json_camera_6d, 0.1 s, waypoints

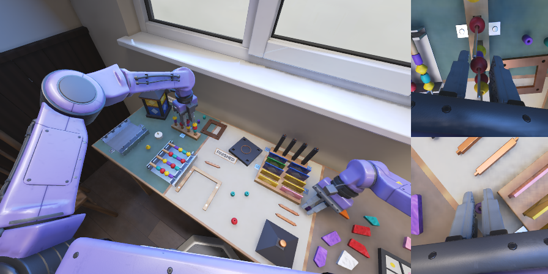R 368 255 568, -45 72 54, -47 -70 54, 13. L -83 -76 732, 0 62 79, 73 -54 42, 30. Base. Head 7 52. Camera 625, 0 -61 -79
{"right": {"position": [0.368, 0.255, 0.568], "rotation": [-0.765, 0.008, -0.644, -0.466, -0.698, 0.544], "gripper": 0.013}, "left": {"position": [-0.083, -0.076, 0.732], "rotation": [-0.681, -0.575, 0.453, 0.732, -0.537, 0.419], "gripper": 0.030}, "base": [0.000, 0.000, 0.000], "head": [0.123, 0.908]}

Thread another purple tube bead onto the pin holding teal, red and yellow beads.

{"right": {"position": [0.367, 0.240, 0.550], "rotation": [-0.769, 0.007, -0.639, -0.461, -0.698, 0.547], "gripper": 0.000}, "left": {"position": [-0.080, -0.103, 0.688], "rotation": [-0.672, -0.584, 0.456, 0.741, -0.532, 0.410], "gripper": 0.030}, "base": [0.001, 0.000, 0.000], "head": [0.137, 0.905]}
